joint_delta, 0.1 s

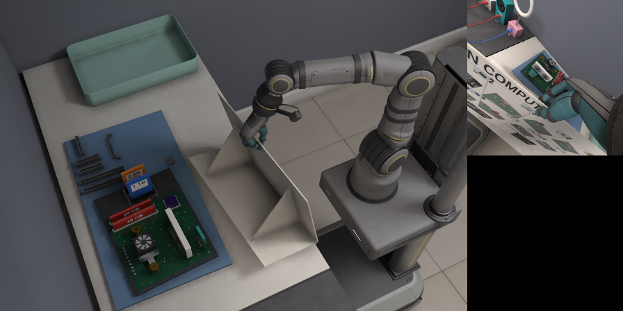R joints -5 -13 -28 105 3 66 -24, 375 -124 302, -26 0 -97, 97 1 -26, 0, tips 12 33 104, 22 42 105, 5 44 105. Torso joints 515. Base. Camera 765 600 1398, -23 -53 -81, -90 43 -2

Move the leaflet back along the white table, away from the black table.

R499522499504504490504500t501519492i497494497m499491495 B500500500
